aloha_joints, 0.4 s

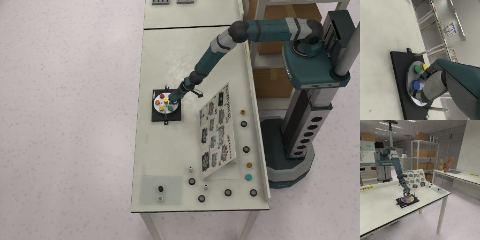R joints -3 75 77 -13 -30, 724 36 941, 15 -29 -94, 89 45 0, 12, tips 14 28 124, 15 65 125, 7 45 63. Torso joints 899. Base. Camera 649 1154 2565, 3 -52 -85, -100 4 -6
[-0.060, 1.303, 1.343, -0.224, -0.521, 0.13, 0.014, 0.028, 0.124, 0.015, 0.065, 0.125, 0.007, 0.045, 0.063, 0.899, 0.000, 0.000, 0.000]

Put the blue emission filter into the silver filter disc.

[-0.060, 1.305, 1.341, -0.223, -0.521, 0.13, 0.014, 0.026, 0.124, 0.016, 0.066, 0.125, 0.007, 0.044, 0.063, 0.899, 0.000, 0.000, 0.000]
